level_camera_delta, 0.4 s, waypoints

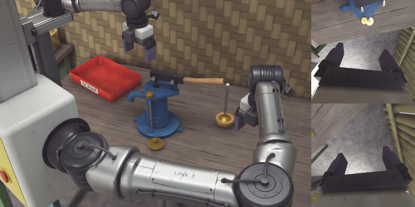R 243 726 786, 0 100 0, 71 0 -70, 94. L -82 679 1151, 0 100 0, 71 0 -70, 94. Base. Camera 1083, -3 62 79, 100 4 0

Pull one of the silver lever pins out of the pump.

R500500500500500500500 L500500500500500500500 B500500423
